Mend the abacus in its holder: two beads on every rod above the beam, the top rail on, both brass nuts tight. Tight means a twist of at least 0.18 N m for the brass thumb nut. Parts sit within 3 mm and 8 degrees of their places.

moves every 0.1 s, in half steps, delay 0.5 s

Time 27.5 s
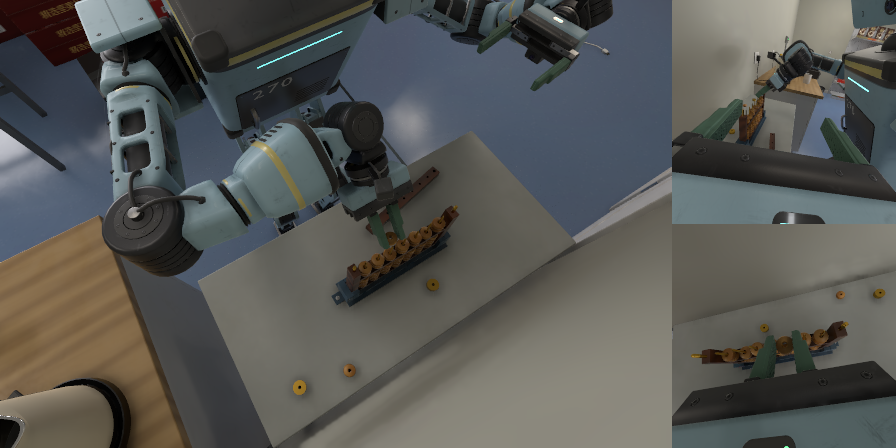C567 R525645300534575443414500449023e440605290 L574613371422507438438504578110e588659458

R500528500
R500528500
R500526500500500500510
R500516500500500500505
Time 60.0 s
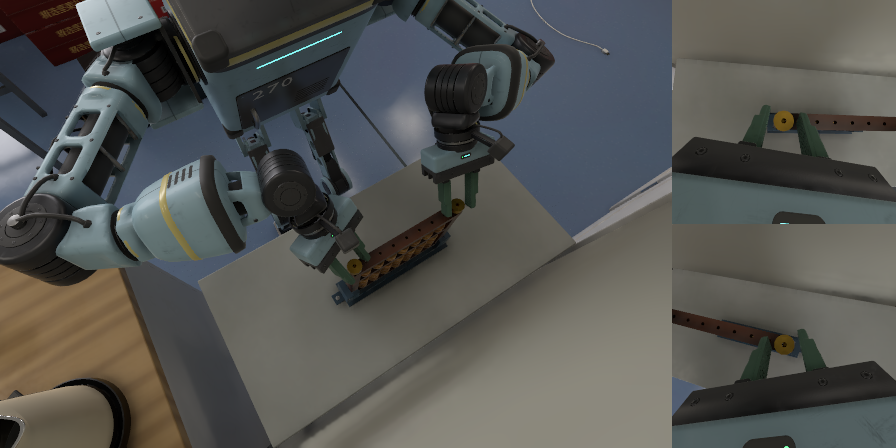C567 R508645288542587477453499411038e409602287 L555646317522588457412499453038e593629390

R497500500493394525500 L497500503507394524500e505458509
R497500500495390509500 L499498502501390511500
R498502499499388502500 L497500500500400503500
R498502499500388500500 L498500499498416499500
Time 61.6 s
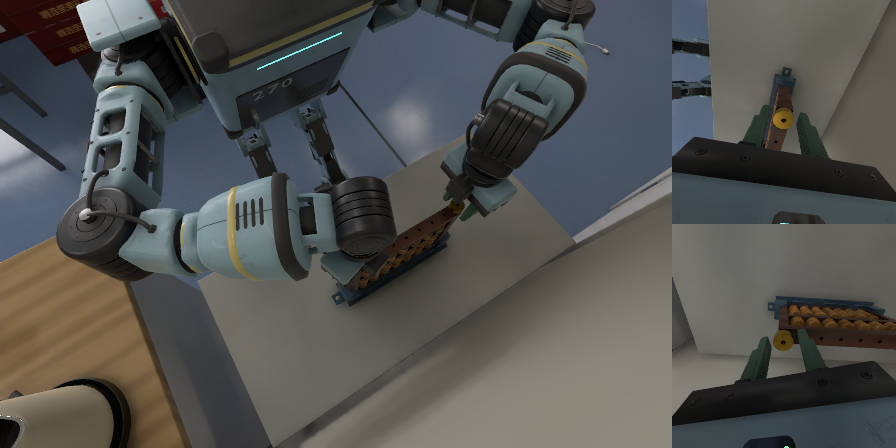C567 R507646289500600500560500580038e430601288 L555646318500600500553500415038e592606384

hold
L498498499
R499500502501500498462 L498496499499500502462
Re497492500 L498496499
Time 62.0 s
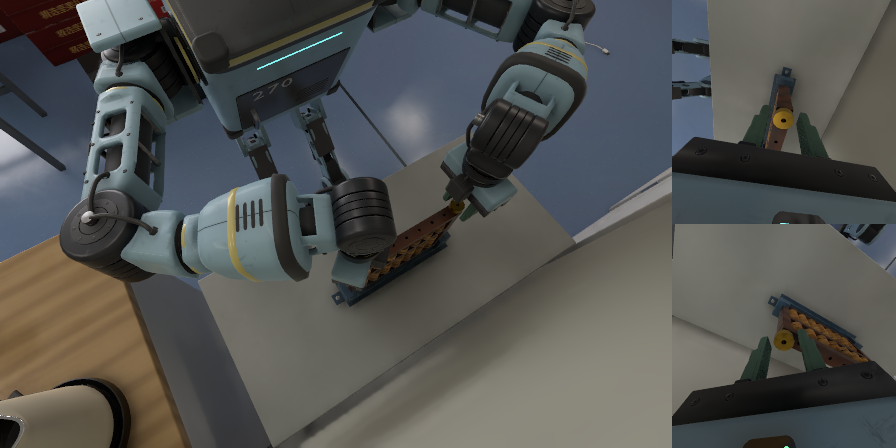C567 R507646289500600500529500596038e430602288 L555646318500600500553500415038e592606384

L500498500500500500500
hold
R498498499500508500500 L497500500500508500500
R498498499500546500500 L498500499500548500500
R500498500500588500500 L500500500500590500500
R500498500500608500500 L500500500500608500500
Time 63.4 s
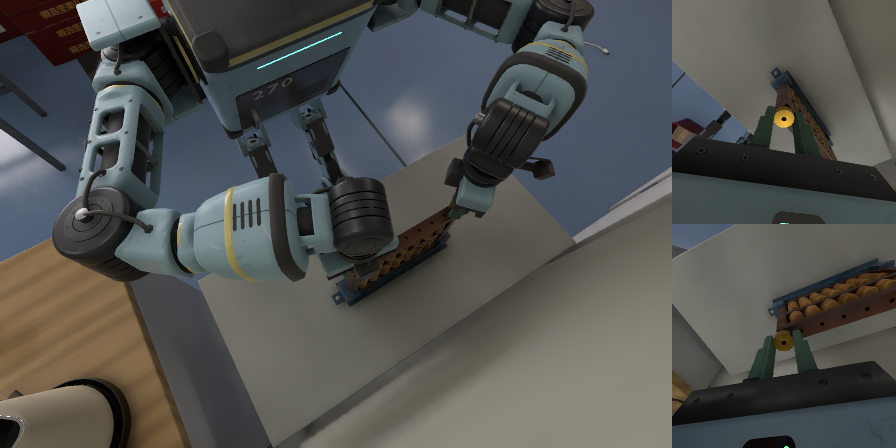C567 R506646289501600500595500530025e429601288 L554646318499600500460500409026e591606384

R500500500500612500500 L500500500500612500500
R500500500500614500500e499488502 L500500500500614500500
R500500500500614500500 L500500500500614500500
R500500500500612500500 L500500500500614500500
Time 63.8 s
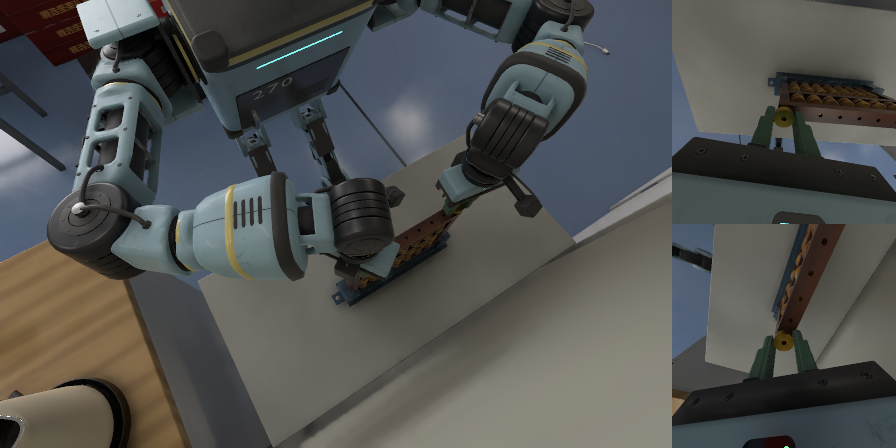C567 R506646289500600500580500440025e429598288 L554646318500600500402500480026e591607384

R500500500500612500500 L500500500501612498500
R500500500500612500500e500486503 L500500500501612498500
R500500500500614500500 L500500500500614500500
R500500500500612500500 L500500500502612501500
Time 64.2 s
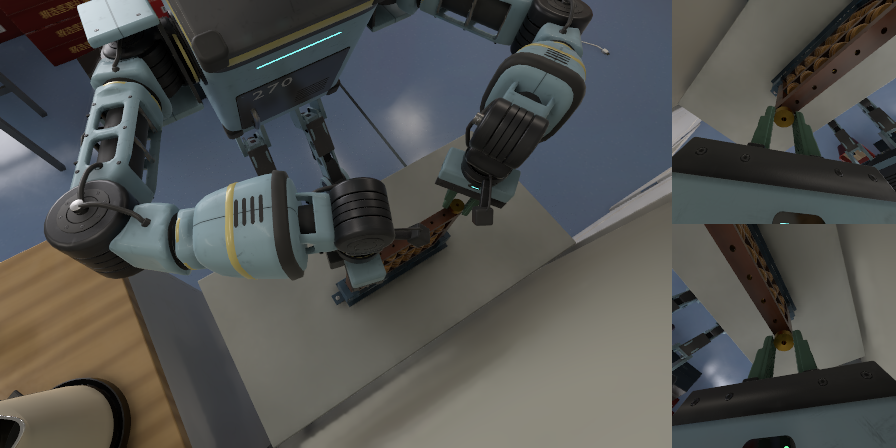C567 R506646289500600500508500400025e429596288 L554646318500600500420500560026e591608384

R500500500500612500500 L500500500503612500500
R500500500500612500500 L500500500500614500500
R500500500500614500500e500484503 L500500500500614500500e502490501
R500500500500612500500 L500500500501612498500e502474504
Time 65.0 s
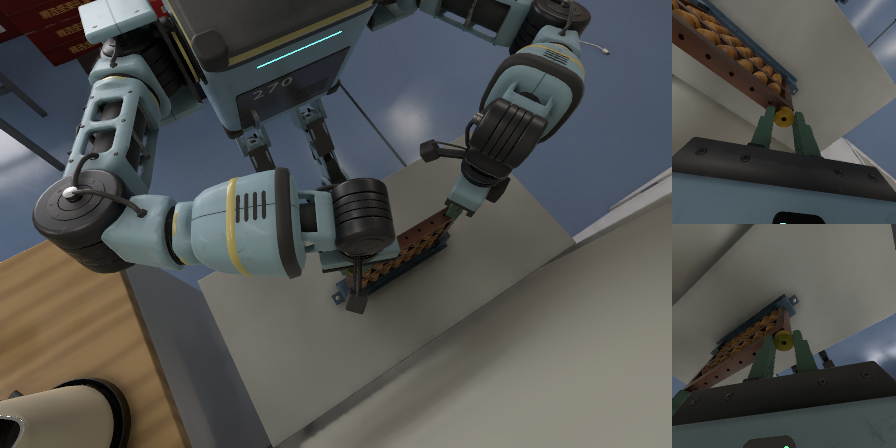C567 R506646289500600500400500504025e429592289 L554646318500600499569501572026e591608384

R500500500500524500500 L500500500501524498500
hold
L500500500500500500500
R500500500500498500511 L500500500500500500510
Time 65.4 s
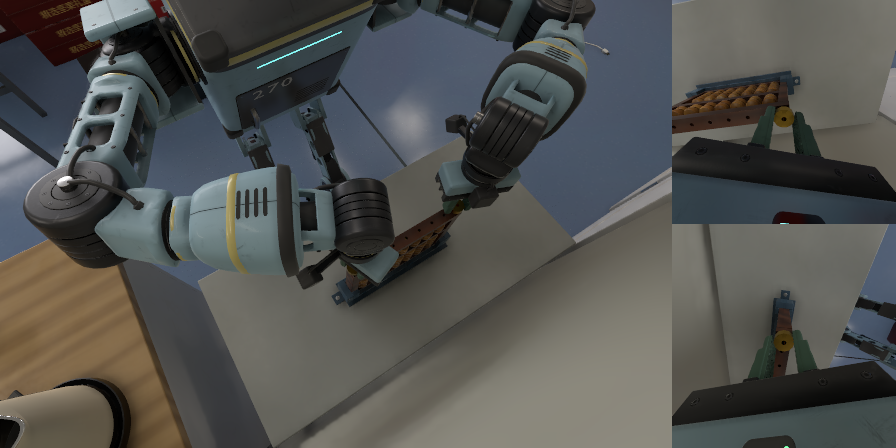C567 R506646289500600500436500577025e429589290 L554646318500600499600500497026e592606384

hold
R500500500500500500500
hold
R500500500500492500500 L500500500500492500500e502484504
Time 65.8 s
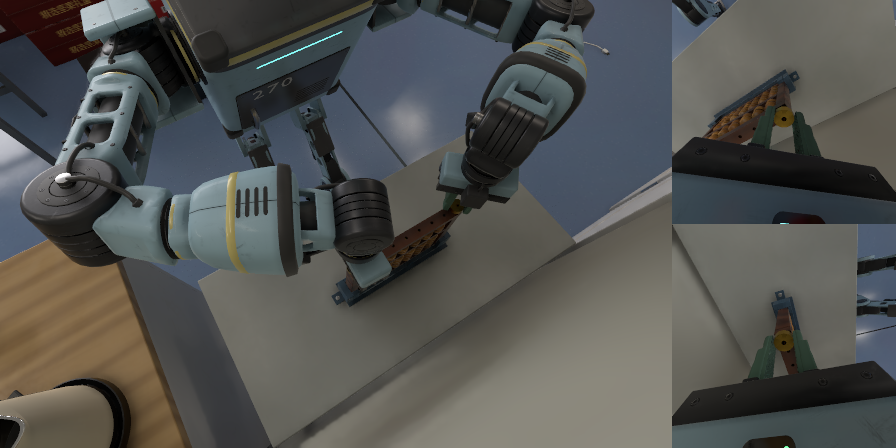C567 R506646289500600500452500588025e429589290 L554646318500600500597500477026e591606384

R500500500500452500500 L500500500500452500500e502468507
R500500500500410500500 L500500500500410500500
R500500500500392500500e503510497 L500500500500390500500
R500500500500388500500 L500502500500386500500
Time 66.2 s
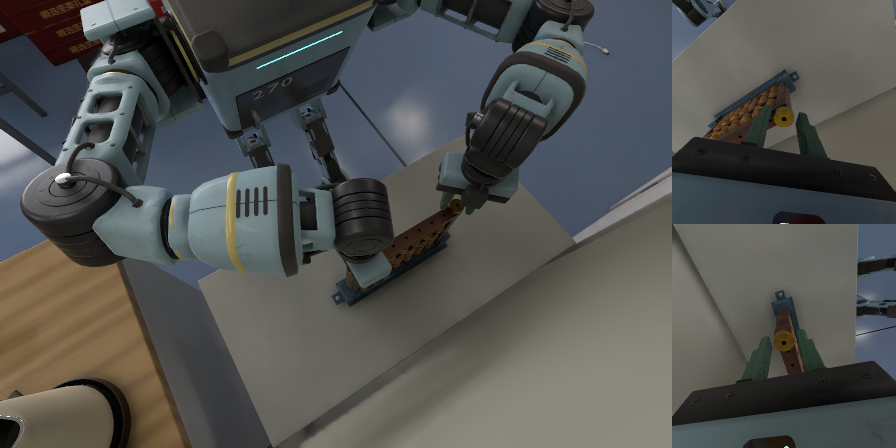C567 R506646289500600500452500588036e429589290 L554646318500600500597500477036e591606384

R500498500500386500500 L500500500498386499500
R500502500500386500500 L500500500500386500500
R500500500501386498500e500508497 L500498500500386500500e500488503
R498500499500386500500 L500500500500386500500
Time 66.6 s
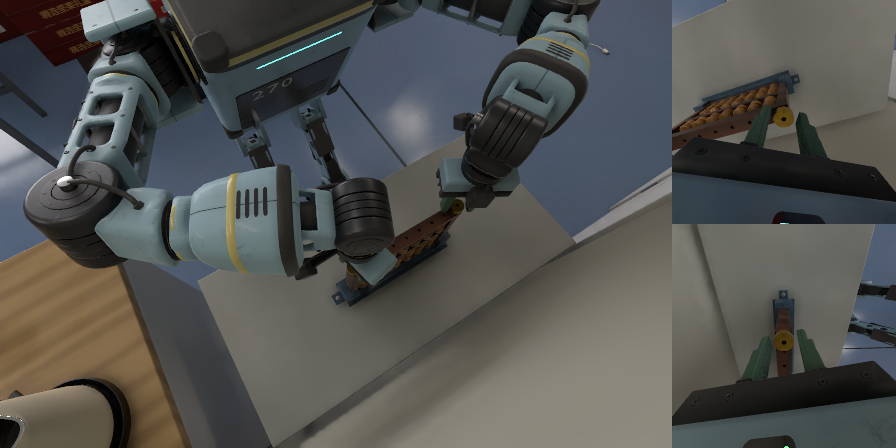C567 R506646289500600500425500566036e429590290 L554646318500600500599500512036e592602385

R500498500500386500500 L500500500498388499500
R500498500500386500500 L500500500498386499500
R500502500500386500500 L500500500500386500500
R500500500501382498500e498506499 L500500500500382500500e499486502
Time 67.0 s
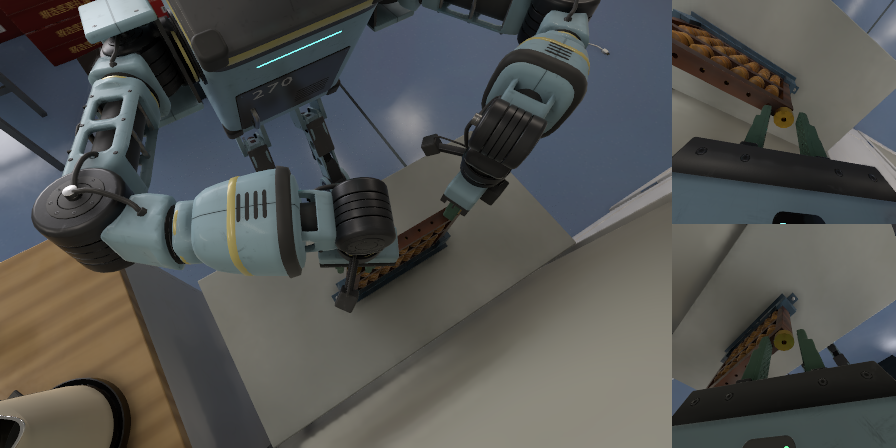C567 R506646289500600500401500487036e429593289 L554646318500600500556500583036e591601385

R500500500500382500500 L500500500498382499500
R500500500500384500500 L500498500498384499500
R500502500500386500500 L502500501500386500500
R501500498501386498500 L500500500500386500500
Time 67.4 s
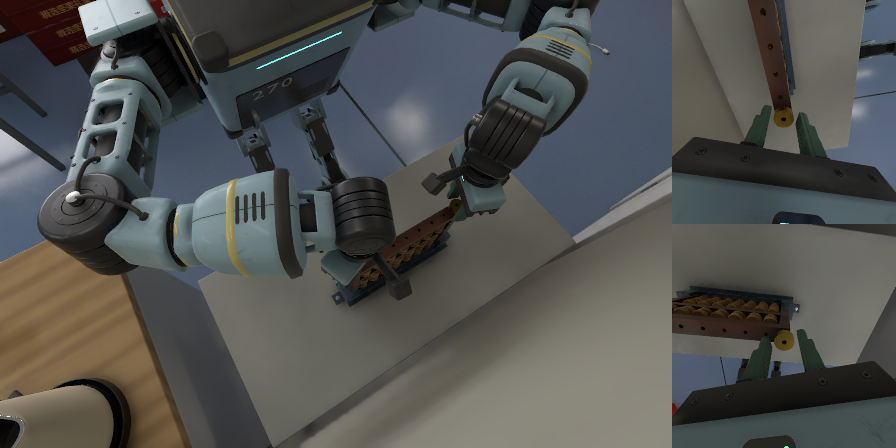C567 R506646289500600500454499411036e429596288 L554646318501600500464500593036e591599385

R500500500500386500500 L500500500498386499500
R500500500500388500500e500502500 L500500500498386499500e499486502
R500500500500386500500 L500500500500386500500
R500498500500386500500 L500500500500386500500
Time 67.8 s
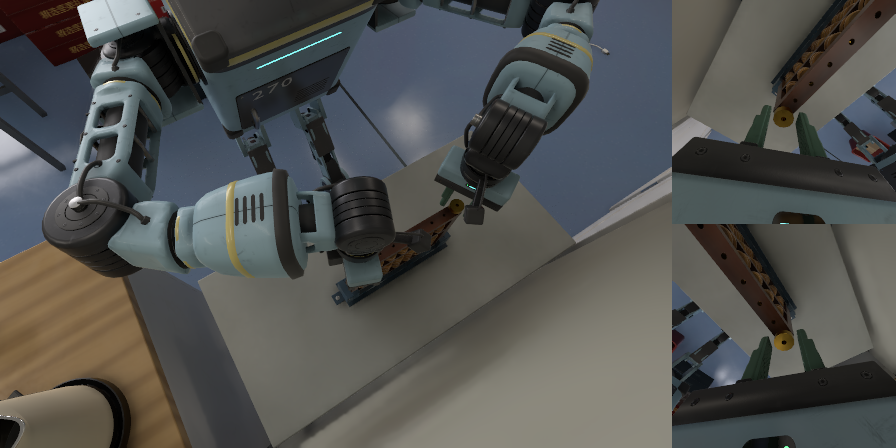C567 R506646289500600500538500408036e429598288 L554646318500600500406500533036e591597385

R500500500500386500500 L500500500500386500500
R500500500500386500500 L500500500498386499500
R500502500500388500500 L500500500498388499500e499482504
R500500500500392500500 L500500500500394500500
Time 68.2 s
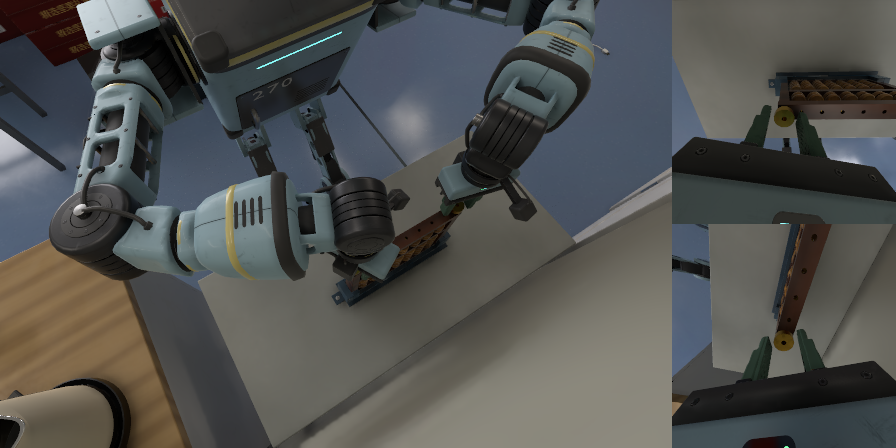C567 R506646289500600500591500458036e429599288 L554646318500600500409500460036e591596385

R500498500500404500464e500500500 L500500500500406500464
R500500500500442500500 L500502500500442500500
R500500500500480500500 L500500500500480500500
L500498500500496500500
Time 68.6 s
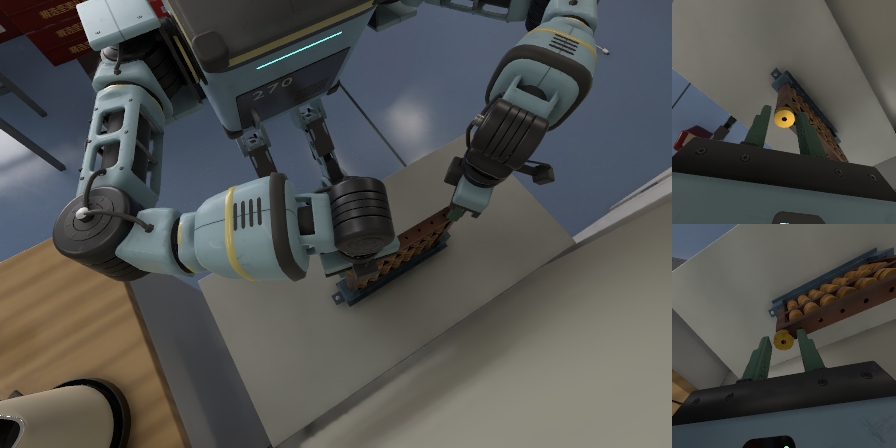C567 R506646289500600500586500551036e429601288 L554646318500600500481500402036e591593386

R500500500500508500500 L500500500500508500500
R500500500500550500500 L500500500500550500500
R500500500500594500500 L500500500500594500500
R500500500500614500500 L500500500502614501500
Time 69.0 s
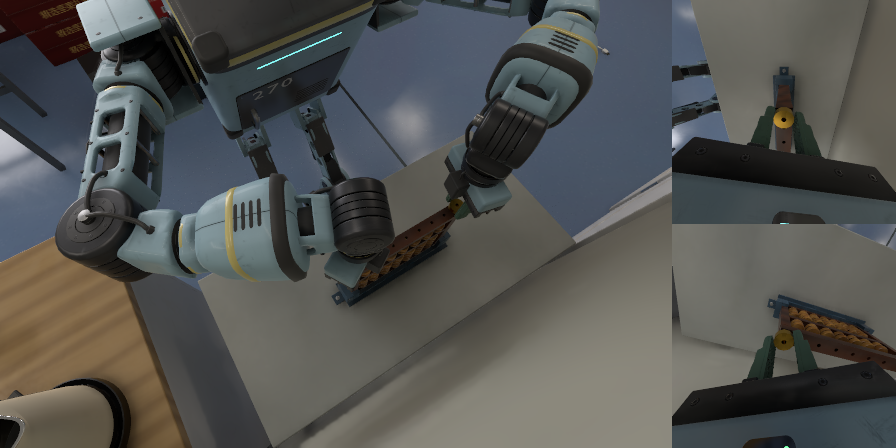C567 R506646289500600500546500589025e429602288 L554646318500600500536500407026e590591386

R500500500500618500500e499486502 L500500500502618501500
R500500500500616500500 L499500502500616500500
R500500500500616500500 L499500502500616500500
R500500500500618500500 L500500500502618501500e500506497
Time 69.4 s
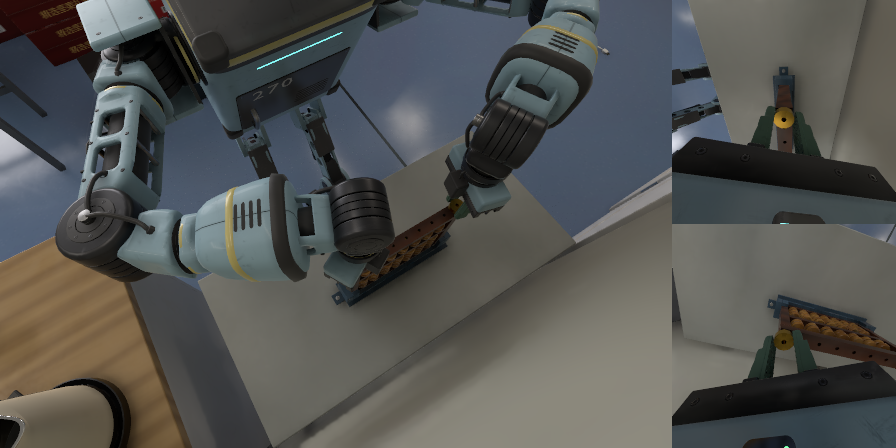C567 R506646289500600500566500575025e429601288 L554646318500600500512500401026e591593386

R500500500502618501500 L500500500502618501500
R500500500502618501500 L500500500500618500500
R500502500499618502500e500484503 L500500500500618500500
R500502500499618502500 L500500500500618500500
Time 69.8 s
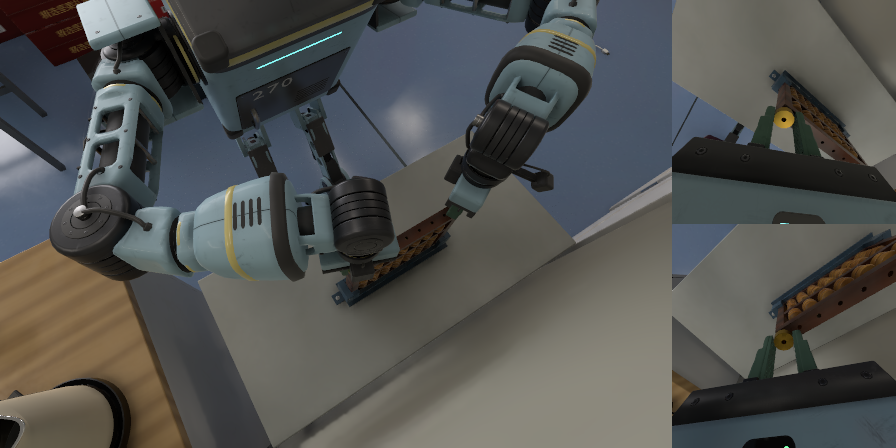C567 R506646289501600500600499508025e429599288 L554646318500600500440500420026e591595386

R500502500500618500500 L500500500500618500500
R500502500500618500500 L500500500500618500500
R500502500500618500500 L500500500500618500500e500500500
R500502500500618500500 L500500500501618498500
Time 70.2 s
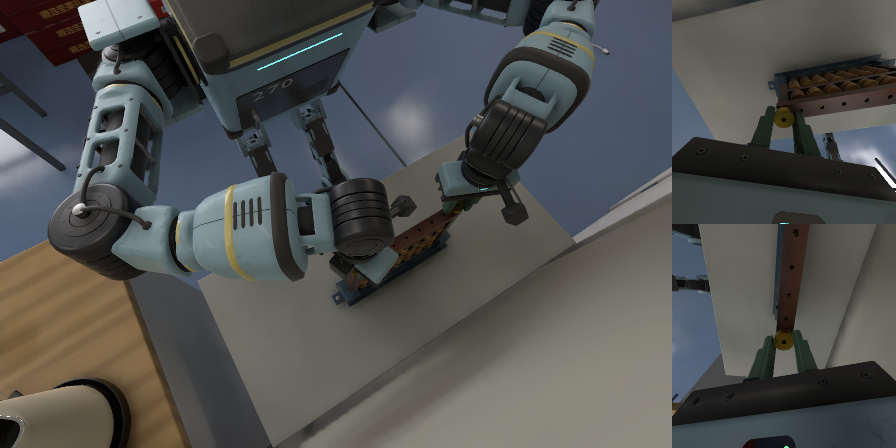C567 R506646289500600500561500421025e429598288 L554646318500600500400500507026e591597385

R500502500500618500500 L500500500501618498500
R500502500500618500500e500484503 L500500500502618501500
R500502500500618500500 L500500500502618501500
R500502500500618500500 L500500500500616500500
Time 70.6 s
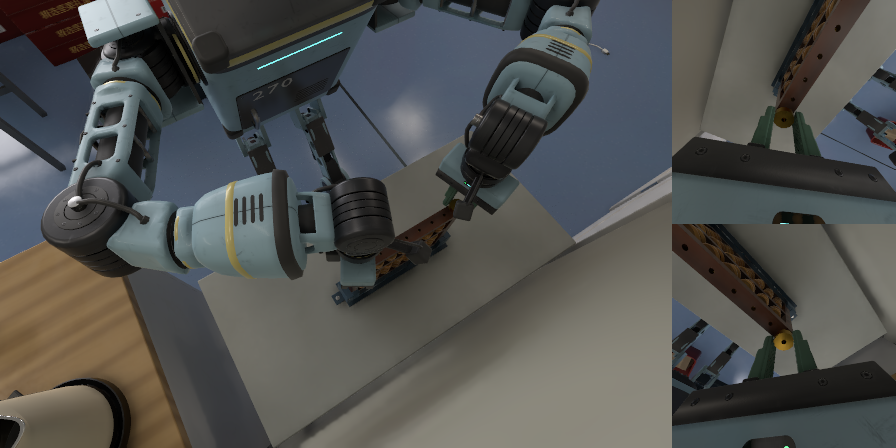C567 R506646289500600500488500401025e429596288 L554646318500600500434500575026e591599385

R500502500500618500500 L501500498501618498500
R500502500500618500500 L500500500501618498500e498500499
R498502499502618501500 L500500500503618500500
R498502499502618501500 L500500500503618500500
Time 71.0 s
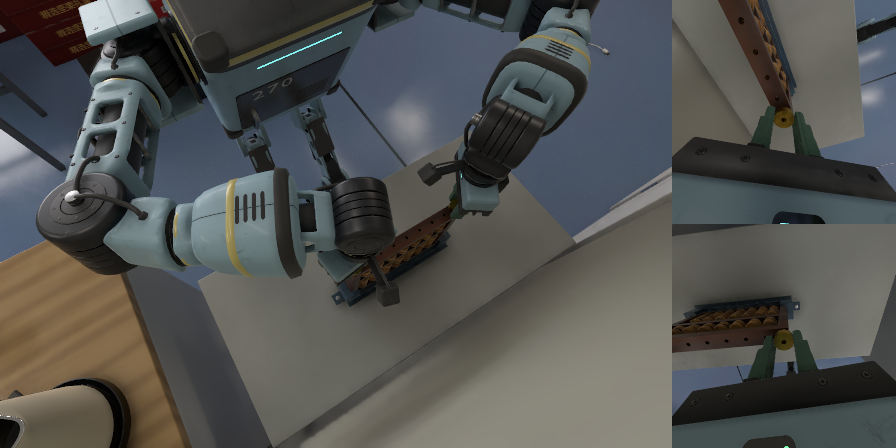C567 R506646289500600500410500456025e429593289 L554646318500600500527500596026e592601385

R500502500500610500500 L500500500501610498500
R500502500500568500500 L500500500500568500500
R498502499500524500500 L500500500500524500500
hold
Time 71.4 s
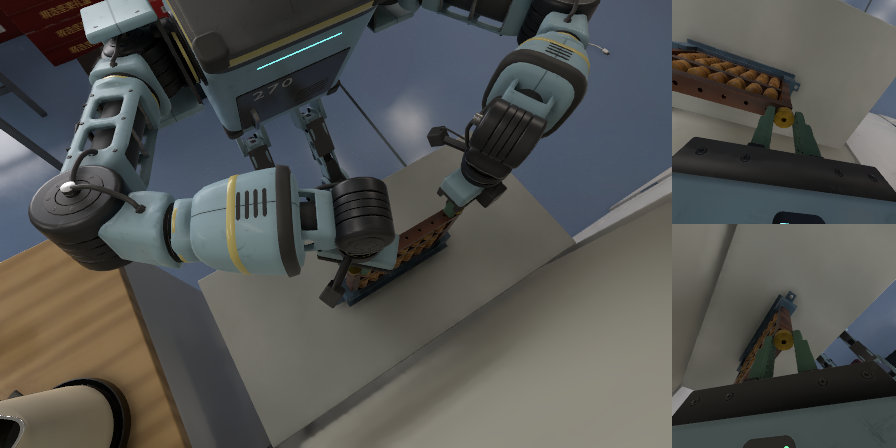C567 R507646289500600500405500532025e429591289 L554646318500600499587500550026e592602385

hold
R498502499502500501511 L498500499500500500510
hold
hold
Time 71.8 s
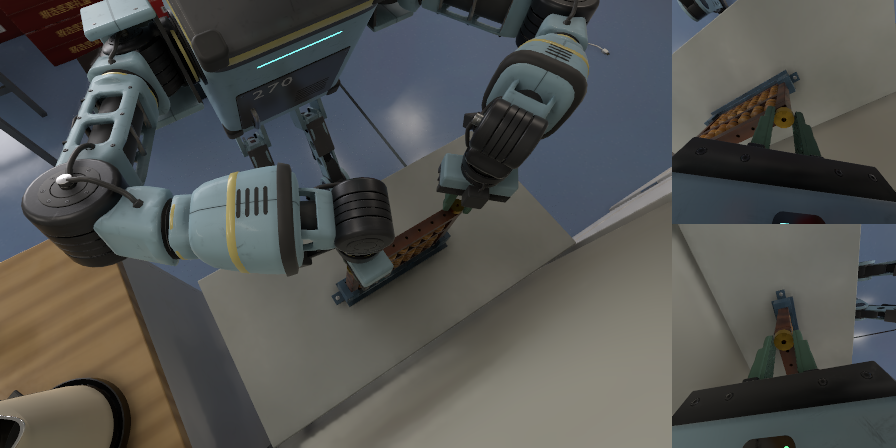C567 R507646289500600500451500587025e429589290 L554647318500600500598500478026e592603385

hold
R502498501498492499500 L502498501500492500500
R502498501498452499500 L500498500500452500500
R500500500500410500500 L500500500500410500500e498490499
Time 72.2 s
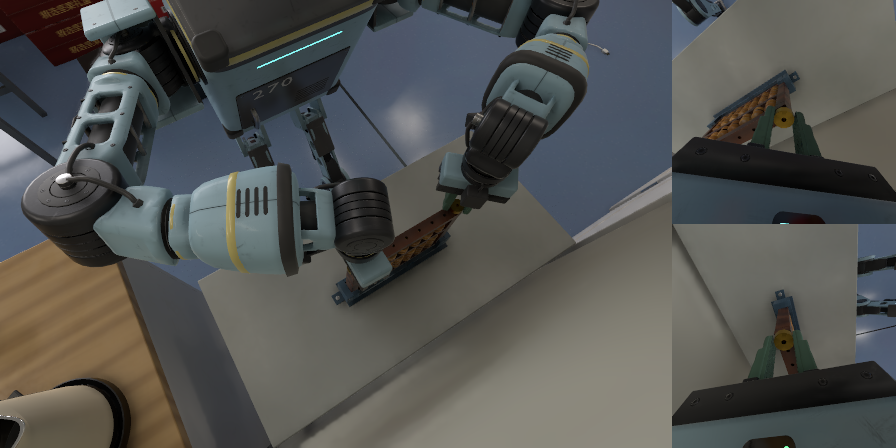C567 R506646289500600500452499588036e429589290 L554647318500600500597500478036e592603385

R498502499500390500500e503510497 L500500500500390500500
R500500500500386500500 L502500501500386500500
R500498500500386500500 L500500500500388500500
R500502500500386500500 L500500500500386500500
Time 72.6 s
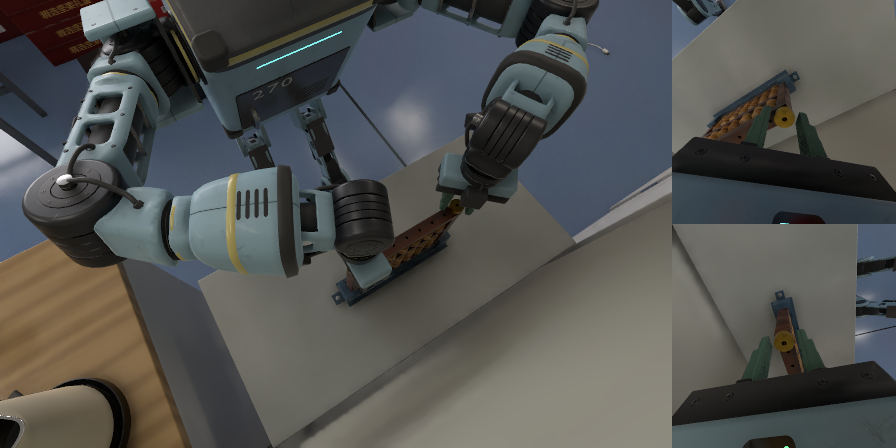C567 R506646289500600500447500585036e429590290 L554646318500600500599500484036e592603385

R500500500500386500500 L500500500498386499500
R500500500500386500500e501506498 L500500500498386499500e500488503
R500500500500386500500 L500500500500386500500
R500500500500386500500 L500498500500386500500
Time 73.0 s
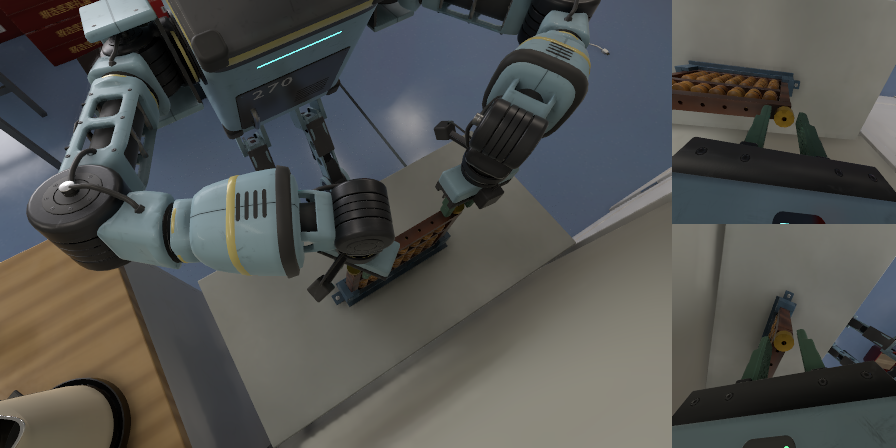C567 R506646289500600500402500519036e429592289 L554646318500600500579500561036e592601385

R500500500501384498500 L500500500500384500500
R501500498501382498500 L500500500500382500500
R500500500500384500500e501504498 L500500500500384500500e501488506
R502500501500384500500 L500500500498384499500
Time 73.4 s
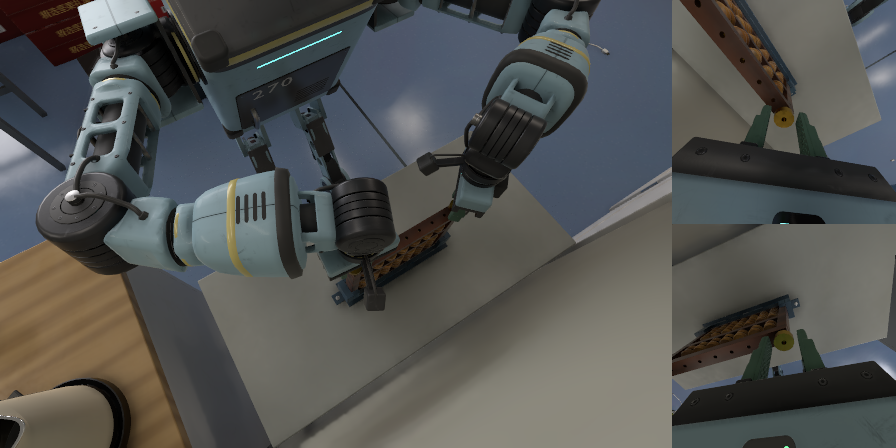C567 R506646289500600500415500447036e429594289 L554646318501600500517500599036e591600385

R502500501500386500500 L500498500498386499500
R500500500500386500500 L500498500500386500500
R500500500500386500500 L500500500500386500500
R500500500500388500500e503504500 L500502500500386500500
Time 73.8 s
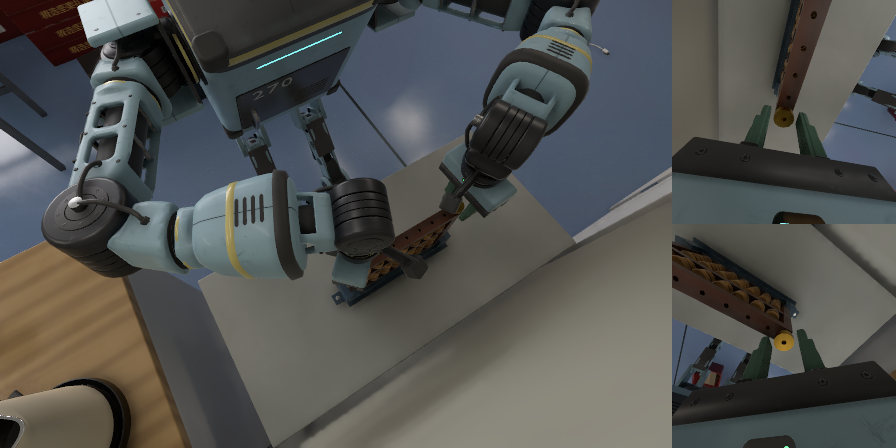C567 R507646289500600500497500400036e429597288 L554646318500600501428500569036e591598385

R500500500500388500500 L500500500500388500500
R500500500500386500500 L500500500498386499500e499482504
R500502500500386500500 L500500500498386499500
R500500500500384500500 L500498500500386500500
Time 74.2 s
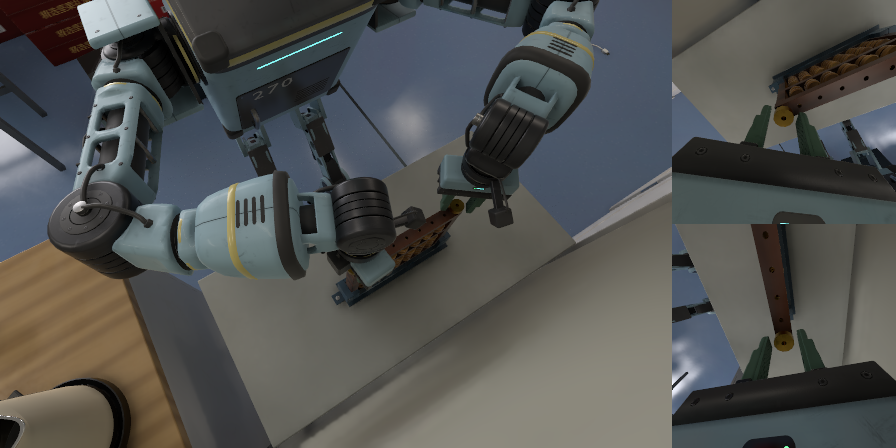C567 R507646289500600500566500425036e429598288 L554646318500600500400500501036e591597385

R500500500500388500500e500502500 L500500500500388500500
R500500500500392500500 L500502500500392500500
R500500500500404500464 L500500500500406500464
R500502500502442501500 L500500500500442500500
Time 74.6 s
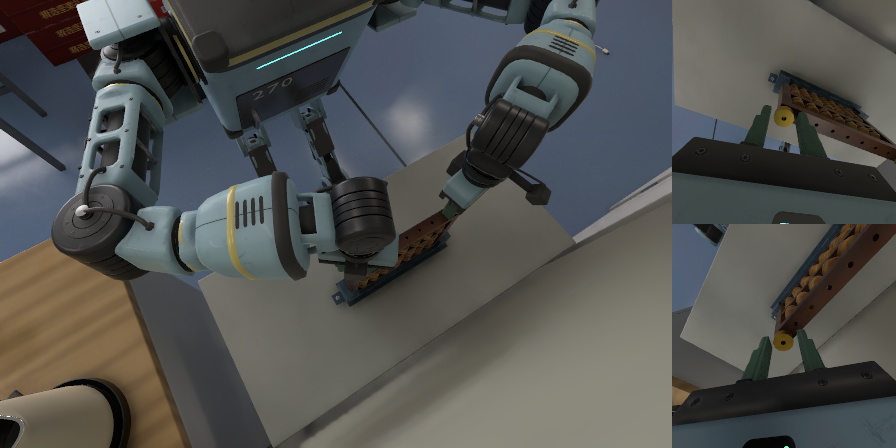C567 R507646289500600500599500510036e430601288 L554646318500600500442500419036e591594386

R500500500500480500500 L500500500500480500500
hold
R500500500500508500500 L500500500500508500500
R500500500500550500500 L500500500500550500500
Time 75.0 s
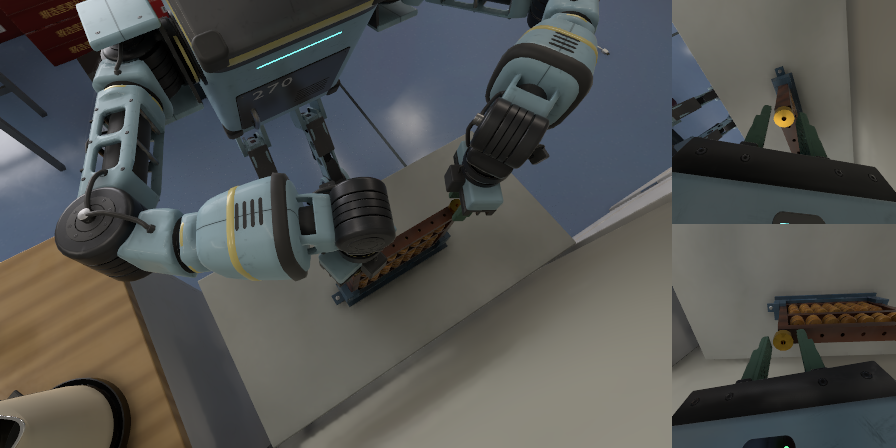C567 R507646289500600500560500580036e430602288 L554646318500600500520500402035e591592386

R500500500500594500500 L500500500500594500500
R500500500500614500500e502488501 L500500500500614500500
R500500500500618500500 L500500500502618501500
R500500500500618500500 L500500500502616501500e500506497
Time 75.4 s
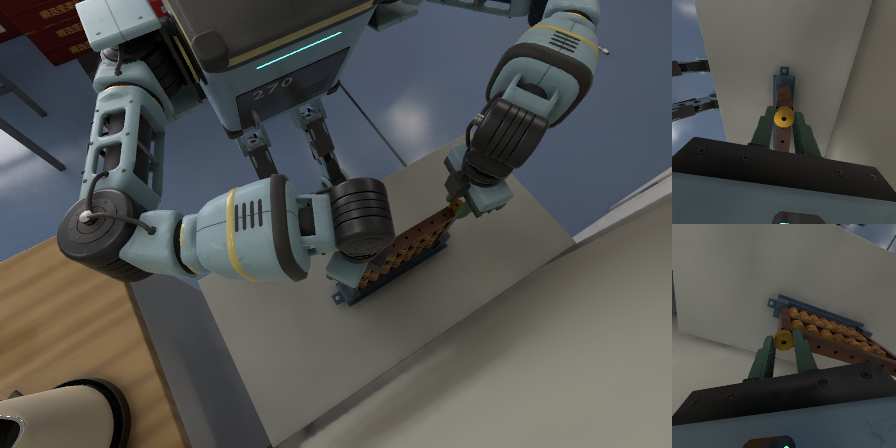C567 R507646289500600500546500589025e430602288 L554646318500600500535500406026e591592386

R500500500500618500500 L499500502500616500500
R502500501500618500500 L499500502500618500500
R502500501500618500500e499488502 L500500500500618500500
R502500501500618500500 L500500500500618500500
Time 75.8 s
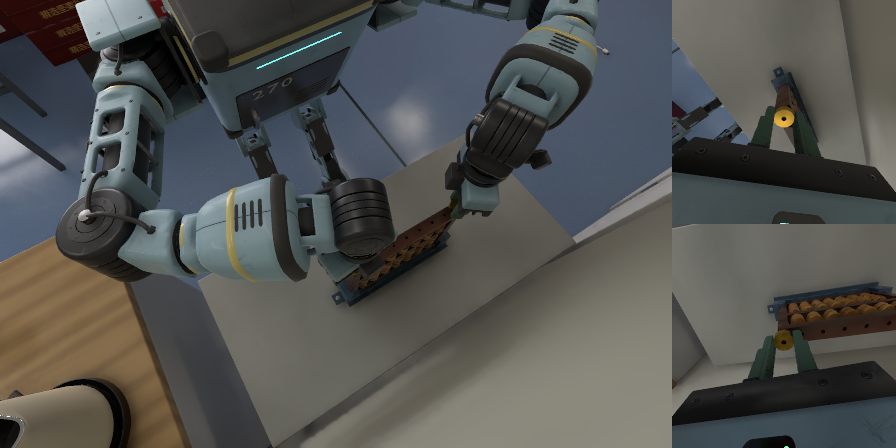C567 R507646289500600500587500550025e429601288 L554646318500600500479500402026e591594386

R502500501500618500500 L498500499500620500500
R502500501500618500500 L498500499500620500500e498504496
R503500500500618500500 L498500499500618500500
R503500500500618500500 L498500499500618500500
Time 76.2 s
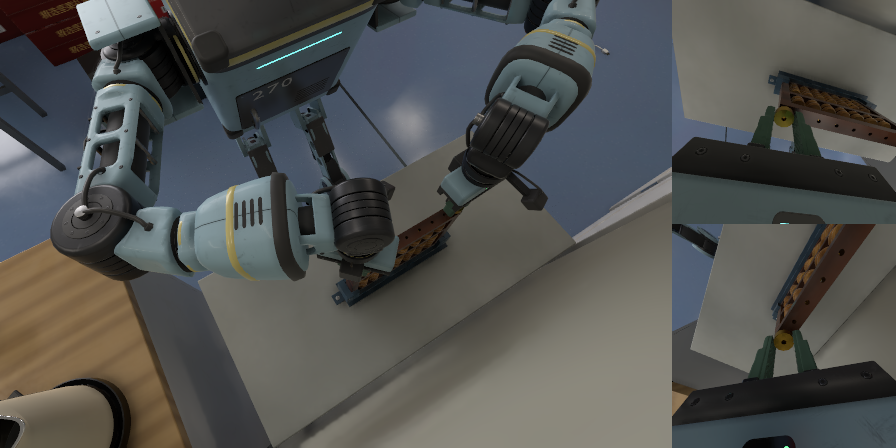C567 R506646289500600500593500464025e429600288 L554646318500600500411500454026e591596386

R502500501500618500500e500484503 L500500500500618500500
R502500501500618500500 L500500500500618500500
R500500500500618500500 L498500499500618500500
R500500500500618500500 L498500499500618500500
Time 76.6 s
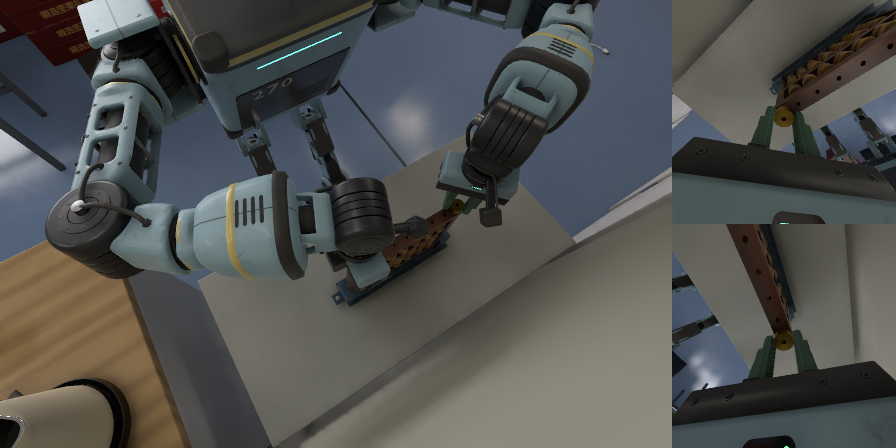C567 R506646289500600500532500405025e429598288 L555646318500600500408500540026e591598385

R500500500500618500500 L498500499501618498500e500502500
R500500500500620500500 L500500500501618498500
R500500500500618500500 L500500500500618500500
R500500500500618500500e500484503 L500500500502618501500
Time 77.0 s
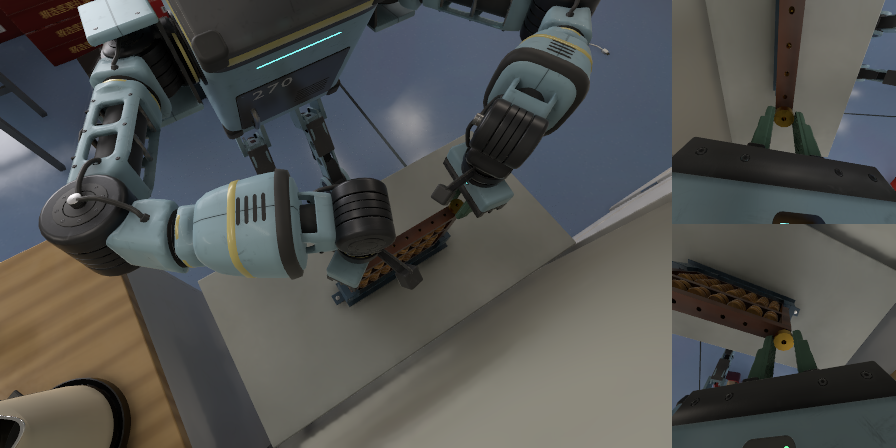C567 R507646289500600500438500422025e429595289 L555646318500600500483500599026e592600385

R500500500500618500500 L500500500503618500500
R500500500500618500500 L499500502501618498500
R500500500500610500500 L499500502500610500500e500498500
R500500500500568500500 L498500499500568500500
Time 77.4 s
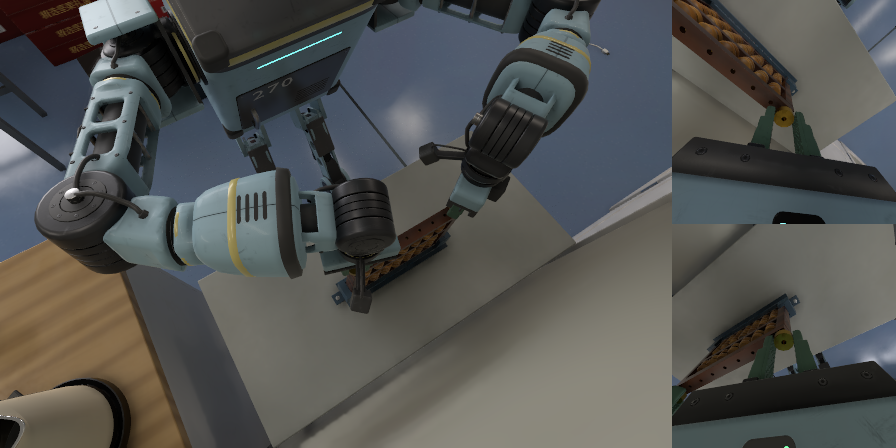C567 R507646289500600500400500499025e429593289 L555646318500600499565500576026e592602385

R500500500502526501500 L498500499500526500500
L500500500
hold
R500500500500500500511 L500500500500500500510
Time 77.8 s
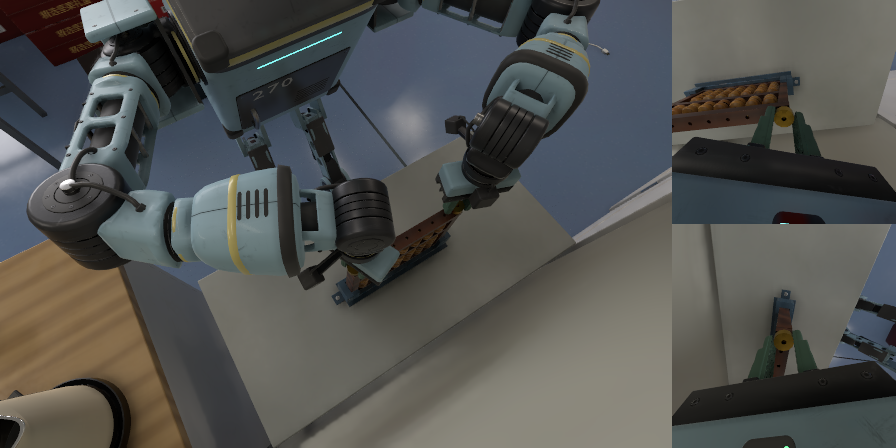C567 R507646289500600500435500576025e429590290 L554646318500600499600500498026e592603385

hold
hold
hold
R500500500500490500500 L500500500500492500500
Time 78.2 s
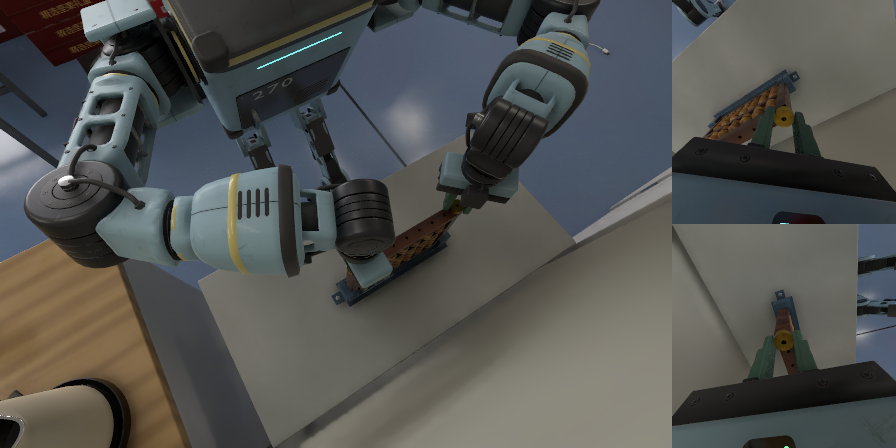C567 R507646289500600500452500588025e429590290 L554646318500600500597500477026e592602385

R500500500500452500500 L500500500500452500500
R500500500500410500500e503508497 L500500500500410500500
R500502500500390500500 L500500500500390500500
R500500500500386500500 L500500500500386500500
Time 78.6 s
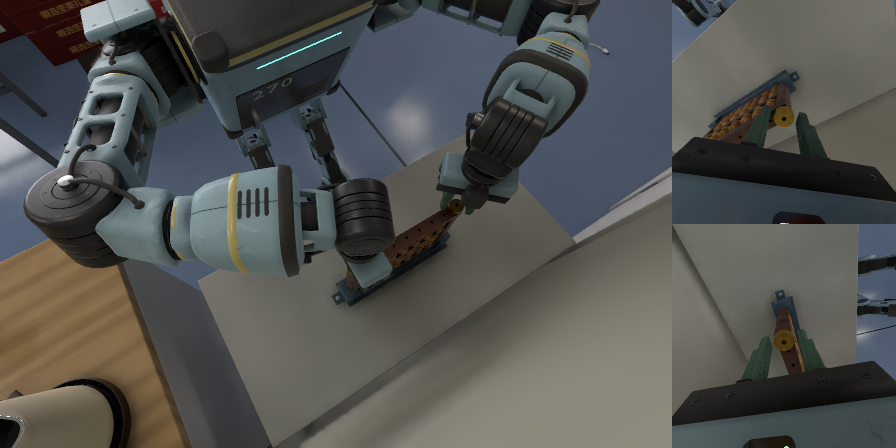C567 R507646289500600500452500588036e429590290 L554646318500600500597500477036e592602385

R500502500500386500500 L500500500500386500500
R500500500500388500500e498504499 L500500500500386500500
R498500499500386500500 L500500500500386500500e498490499
R500498500500386500500 L500500500500386500500
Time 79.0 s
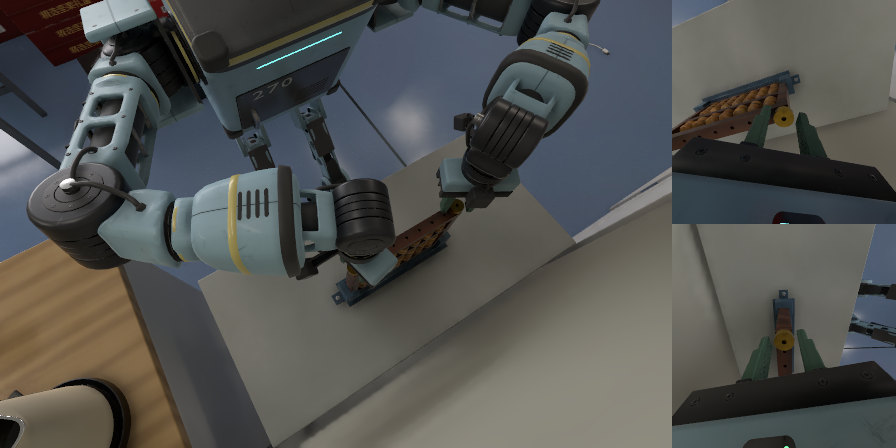C567 R507646289500600500418500558036e429591289 L554646318500600500598500522036e592602385

R500498500501386498500 L500498500498386499500
R500502500500386500500 L500502500500386500500
R500502500500386500500 L500500500500386500500
R502498501500388500500 L500500500500388500500e499486502
